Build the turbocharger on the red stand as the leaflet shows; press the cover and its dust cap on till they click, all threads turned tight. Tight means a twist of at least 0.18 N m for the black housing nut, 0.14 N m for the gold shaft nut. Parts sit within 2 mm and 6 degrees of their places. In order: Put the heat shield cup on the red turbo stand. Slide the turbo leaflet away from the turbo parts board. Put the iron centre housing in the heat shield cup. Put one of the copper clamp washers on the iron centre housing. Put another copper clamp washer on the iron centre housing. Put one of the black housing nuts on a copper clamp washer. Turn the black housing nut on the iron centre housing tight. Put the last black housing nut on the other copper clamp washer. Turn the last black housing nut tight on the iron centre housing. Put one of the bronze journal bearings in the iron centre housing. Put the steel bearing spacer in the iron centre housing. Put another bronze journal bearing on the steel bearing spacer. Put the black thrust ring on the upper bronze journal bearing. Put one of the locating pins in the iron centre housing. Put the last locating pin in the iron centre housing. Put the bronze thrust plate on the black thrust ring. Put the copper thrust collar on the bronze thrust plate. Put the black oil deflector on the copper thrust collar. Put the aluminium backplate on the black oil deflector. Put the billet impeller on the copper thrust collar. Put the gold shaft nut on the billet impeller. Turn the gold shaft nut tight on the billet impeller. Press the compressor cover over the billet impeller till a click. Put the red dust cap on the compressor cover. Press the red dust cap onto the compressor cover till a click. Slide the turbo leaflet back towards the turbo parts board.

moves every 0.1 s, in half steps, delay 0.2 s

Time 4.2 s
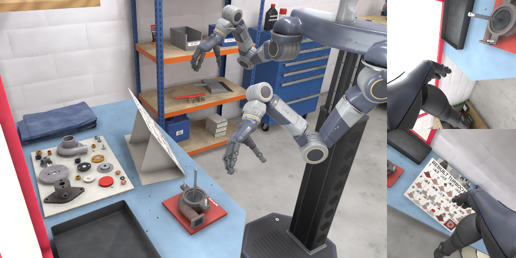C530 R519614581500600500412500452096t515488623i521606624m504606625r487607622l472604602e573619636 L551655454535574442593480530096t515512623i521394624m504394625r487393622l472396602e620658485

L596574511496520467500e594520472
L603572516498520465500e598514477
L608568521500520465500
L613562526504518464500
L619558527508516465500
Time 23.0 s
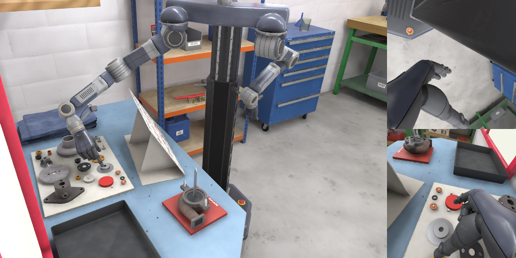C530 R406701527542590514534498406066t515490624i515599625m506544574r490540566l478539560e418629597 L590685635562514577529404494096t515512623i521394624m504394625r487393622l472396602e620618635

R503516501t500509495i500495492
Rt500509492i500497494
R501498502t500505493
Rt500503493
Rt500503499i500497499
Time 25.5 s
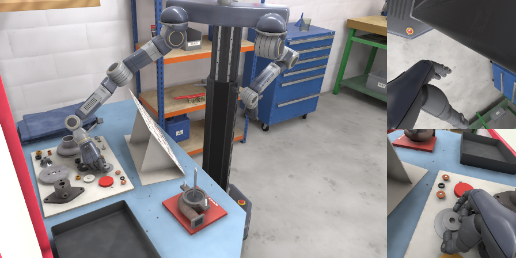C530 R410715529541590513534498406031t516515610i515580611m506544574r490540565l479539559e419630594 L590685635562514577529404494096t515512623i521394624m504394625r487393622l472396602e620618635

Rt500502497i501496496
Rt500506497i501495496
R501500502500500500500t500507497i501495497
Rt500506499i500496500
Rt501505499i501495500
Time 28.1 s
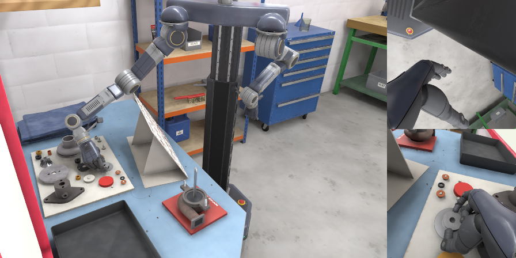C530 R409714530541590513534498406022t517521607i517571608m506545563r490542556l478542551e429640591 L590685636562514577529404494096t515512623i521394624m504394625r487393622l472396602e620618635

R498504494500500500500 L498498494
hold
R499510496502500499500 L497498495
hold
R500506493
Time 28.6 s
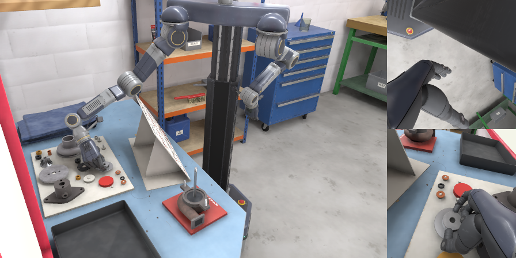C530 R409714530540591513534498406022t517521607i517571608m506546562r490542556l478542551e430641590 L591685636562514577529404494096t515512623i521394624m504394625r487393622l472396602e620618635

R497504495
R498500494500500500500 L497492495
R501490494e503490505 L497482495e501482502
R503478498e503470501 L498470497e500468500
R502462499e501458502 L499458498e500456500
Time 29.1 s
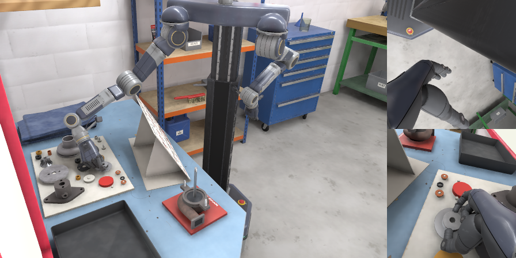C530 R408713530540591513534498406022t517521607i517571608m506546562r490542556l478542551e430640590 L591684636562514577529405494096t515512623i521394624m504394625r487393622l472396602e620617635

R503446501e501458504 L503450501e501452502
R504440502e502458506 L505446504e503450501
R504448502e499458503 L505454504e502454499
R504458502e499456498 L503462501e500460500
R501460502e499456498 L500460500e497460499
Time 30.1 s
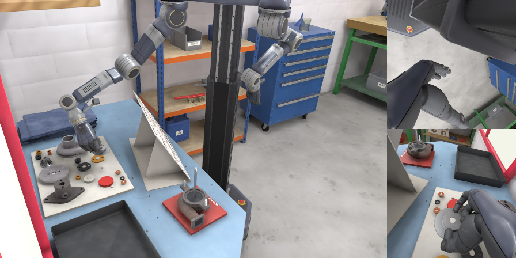C530 R408690530540591513534498406022t517521607i517571608m506546562r490542556l478542551e430617591 L590659635562513577529404494096t515512623i521394624m504394625r487393622l472396602e620592636

R501464502e499456496 L501464502e499462498
R501474502e498456489 L501476502e497468499
R503486501 L503490501
hold
hold
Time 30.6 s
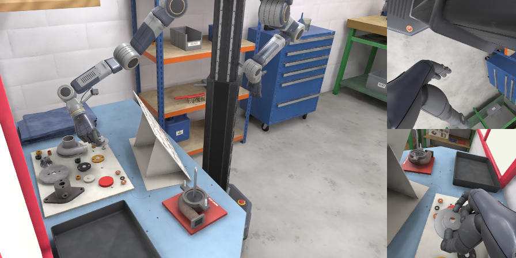C530 R408680530540591513534498406022t517521607i517571608m506546562r490542556l478542551e430606590 L590650635562513577529404494096t515512623i521394624m504394625r487393622l472396602e620583635

hold
hold
R517484479500510500500
R535470452500522500500
R549460437500528500500
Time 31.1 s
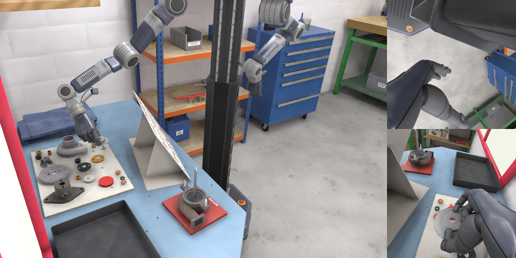C530 R409679527541590512531498405022t517521607i517571608m506546562r490542556l478542551e431609592 L590650635562513577529404494096t515512623i521394624m504394625r487393622l472396602e620584635

R557454430500532500500
R561452430500534500500
R563452433499534498500
R567452435499532498500
R571452437500532500500
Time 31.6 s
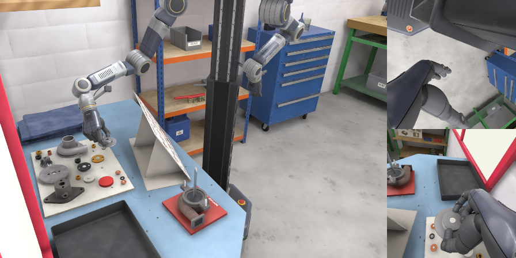C530 R424668508543590499502499400022t517521607i517571608m506546562r490542556l478542551e444618597 L590650635562514577529404494096t515512623i521394624m504394625r487393622l472396602e620584635

R573452441500532500500e531516503
R578454444499530498500e527512501
R584458450499530498500
R588462455500528500500
R593468463500526500500
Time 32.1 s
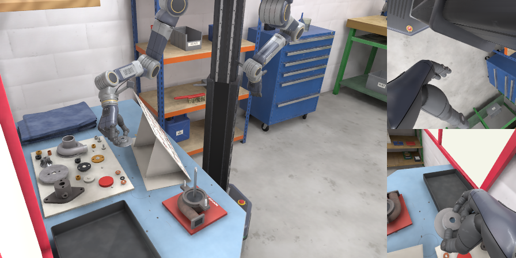C530 R445655492541590487472499404022t517521607i517571608m506546562r490542556l478542551e453623597 L590650635562513577529404494096t515512623i521394624m504394625r487393622l472396602e620584635

R598476470499526498500
R600488476499524498500
R601500482500522500500
R602516486500522500500
R600528490499520498500
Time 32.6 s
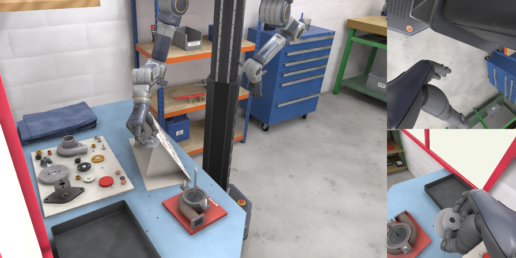C530 R472651483537590478451499413022t517521607i517571608m506546562r490542556l478542551e462625593 L590650635562514577529404494096t515512623i521394624m504394625r487393622l472396602e620584635

R591542491499520498500e518500483
R581548491500520500500e512496475
R564542491498516501500
R544534494500512500500
R522518497499508498500
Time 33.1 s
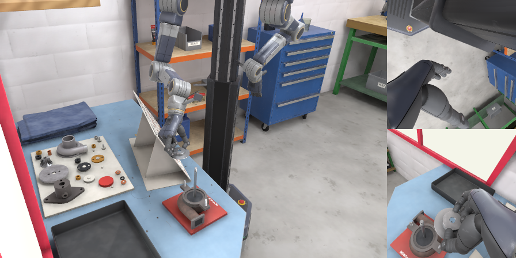C530 R496662479532590471437498423022t517521607i517571608m506546562r490542556l478542551e467625588 L590650635562514577529404494096t515512623i521394624m504394625r487393622l472396602e620584635

hold
hold
hold
L499500503
hold
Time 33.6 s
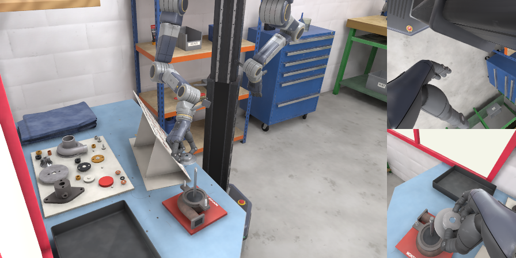C530 R499664479532590470434498425022t517521607i517571608m506546562r490542556l478542551e468625586 L590650635562514577529404494096t515512623i521394624m504394625r487393622l472396602e620584635

R499500503
R498500504
hold
R498498501
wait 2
R519502485
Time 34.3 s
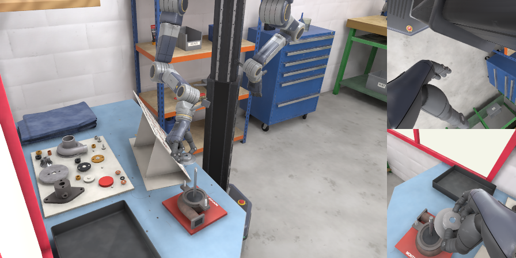C530 R498664479532590470434498425022t517521607i517571608m506546562r490542556l478542551e468625587 L590650635562514577529404494096t515512623i521394624m504394625r487393622l472396602e620584635

R537504470t501507498r500501500
R542504466499500498500
R536504471
R519506485
R504508499
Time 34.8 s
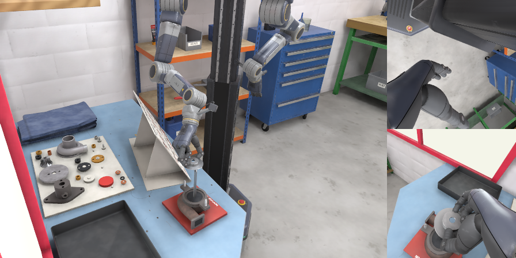C530 R507666472532590470434498425022t517521607i517571608m506546562r490543556l478542551e469621577 L590650635562514577529404494096t515512623i521394624m504394625r487393622l472396602e620584635

R498508504
R499506503
R499506503
R499512503
R499534503
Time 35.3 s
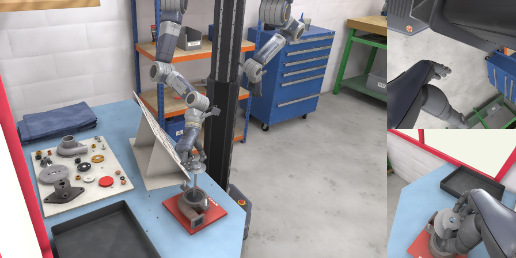C530 R507668471532590469434498425022t517521607i517571608m506546562r490543556l478542551e470621576 L590650635562514577529404494096t515512623i521394624m504394625r487393622l472396602e620584635

R501554502
R499564503
R498566501
R498566501e506492484
R499564503
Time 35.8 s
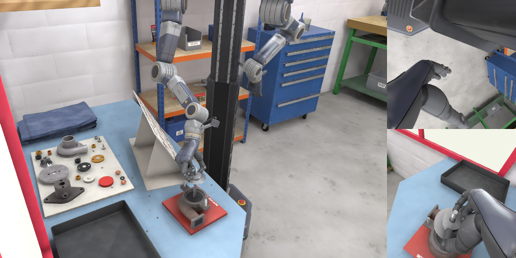C530 R507683471532590470434498425022t517521607i517571608m506546562r490543556l478542551e472621575 L590650635562514577529404494096t515512623i521394624m504394625r487393622l472396602e620584635

R499564503
R499560503
R499538503
R499516503
hold
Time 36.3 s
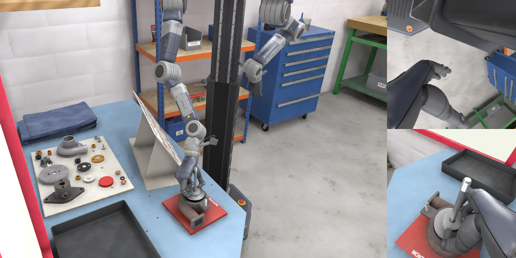C530 R507699471532590470434498425022t517521607i517571608m506546562r490543556l478542551e476618569 L590650635562514577529404494096t515512623i521394624m504394625r487393622l472396602e620583635

hold
hold
hold
Rt500506498i501494498
Rt500502499i500498499
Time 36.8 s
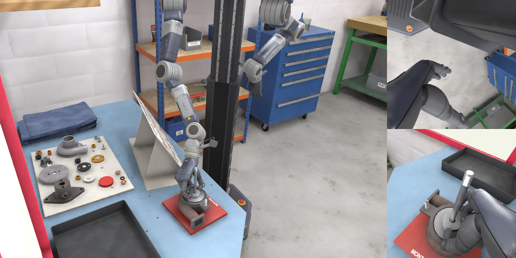C530 R507700472532590469434498425022t517521607i517571608m506546562r490543556l478542551e477618569 L590650635562514577529404494096t515512623i521394624m504394625r487393622l472396602e620584635

Rt500499500i500501500
Rt500497500i500502500
Rt498496500i500504500
R498498501t498492504i498509503m500499504r500498502l500499501
Rt498492505i498509505m500498507r500499504l501498505
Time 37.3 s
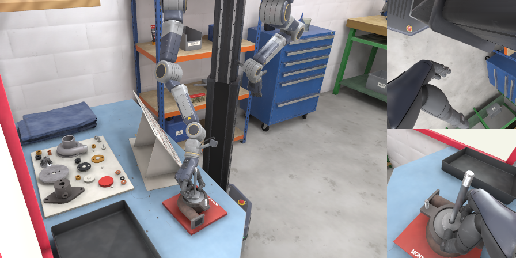C530 R507700472532590469434498425025t517519607i517573608m506546562r490543556l478542551e477618569 L590650635562514577529404494096t515512623i521394624m504394625r487393622l472396602e620584635

Rm500498507l500498504
Rm500499507r500499507l501498504
Rm500500505r500499505l500499505
R499496503t500500501r500499505
R491478508
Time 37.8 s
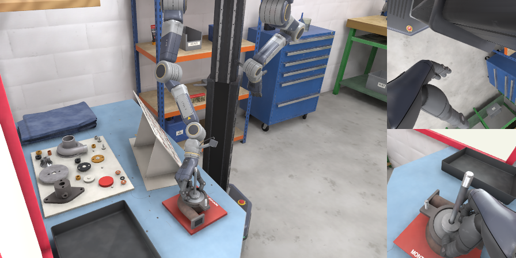C530 R507700471532590469434498425037t515511612i515582613m506543572r490540564l479539557e477618569 L590650635562514577529404494096t515512623i521394624m504394625r487393622l472396602e620584635

R482456520m500500501
R476434533507496503500
R479416541512490507500
R491404540517484508500e473510535
R506400537524480510500e477498506
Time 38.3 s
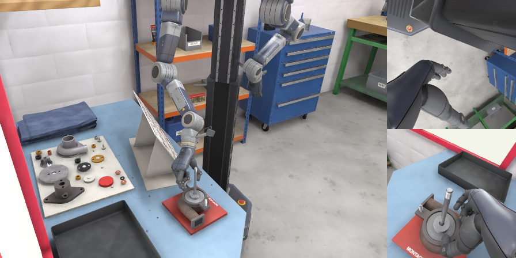C530 R503686478531592474436500423037t515511613i515582613m506543574r490540566l478539559e470623581 L590650635562513577529404494096t515512623i521394624m504394625r487393622l472396602e620584635

R514400534526478514500e483490482
R516398535526478514500e486486468
R515398536527478511500e487478456
R515398536527478511500
R515398536526478514500
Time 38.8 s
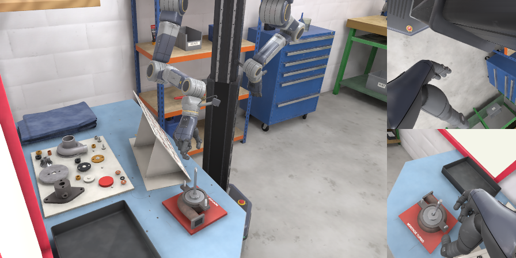C530 R505658488523597501452513413037t515511613i515582613m506543574r490540566l478539559e465621577 L590650635562514577529404494096t515512623i521394624m504394625r487393622l472396602e620584635

R514402534526478514500
R512414528524482510500
R511432524518486509500
R507460514511492505500
hold
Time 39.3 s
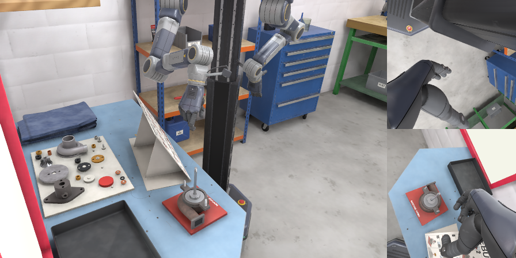C530 R508634498510596525465527410037t515511613i515582613m506543574r490540566l478539559e465611562 L590650635562513577529404494096t515512623i521394624m504394625r487393622l472396602e620583635

hold
hold
B500500499
B499500494
B498499485
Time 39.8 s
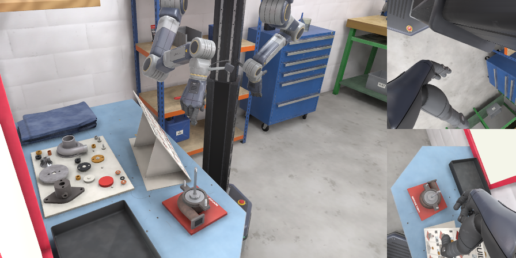C530 R508632498510596527466529410037t515511613i515582613m506543574r490540566l478539559e465610560 L590650635562514577529404494096t515512623i521394624m504394625r487393622l472396602e620583635

B497498474
B497497463
B496496454
B495495445
B494495438
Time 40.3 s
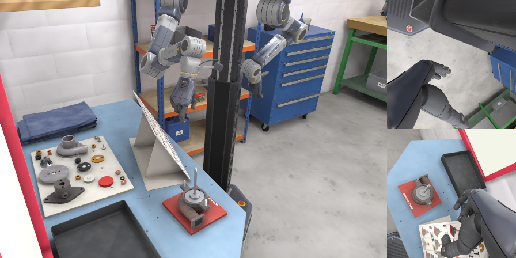C530 R495633504513596526456529415037t515511613i515582613m506543574r490540566l478539559e459610571 L592650631571514570528404490096t515512623i521394624m504394625r487393622l472396602e621583627

B493495432
B492495428
R502498504 B492495425
B492494423
B493494423
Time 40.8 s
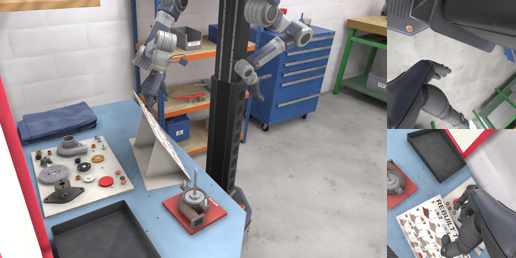C530 R466632523519596521435529429037t515511613i515582613m506543574r490540566l478539559e449610597 L594650620586514549524404483096t515512623i521394624m504394625r487393622l472396602e621583609

B493495425
B493495428
B493495432
B494495439
B495496446
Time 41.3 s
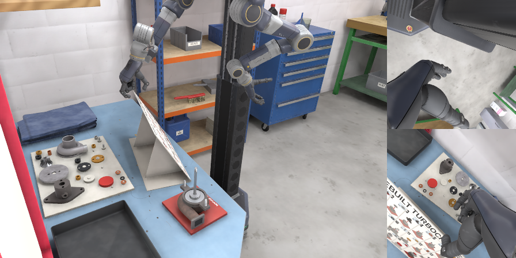C530 R442633552525596515418529451037t515511613i515582613m506543574r490540566l478539559e447610627 L592650608597513522519404477096t515512623i521394624m504394625r487393622l472396602e615583590

B496497455
B496497464
B497498474
B499499485
hold
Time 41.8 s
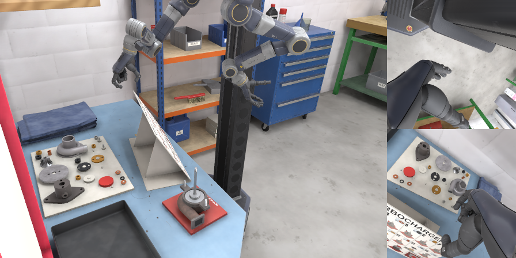C530 R433632570527596511411529465037t515511613i515582613m506543574r490540566l478539559e450610644 L590650602599514506515404474096t515512623i521394624m504394625r487393622l472396602e610583580

hold
B500500500
Rt500499501i500502503m500500502
Rt501494507i502508509m499502516
Rt503486510i505516511m499515536
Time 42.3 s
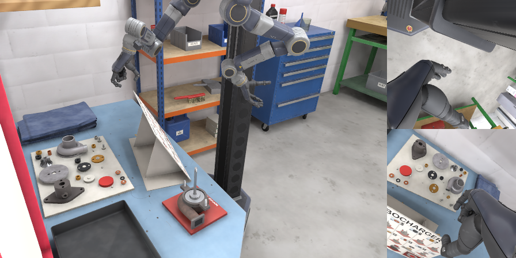C530 R433633571527596511411529465037t515511613i515583614m506543575r490540566l478539559e450610645 L589650601599514505514404474096t515512623i521394624m504394625r487393622l472396602e609583580

Rt500481509i506516508m500547546
Rt498485504i506514502m501559533
Rt499492501i505507500m501543514
Rt500496499m501523501
hold
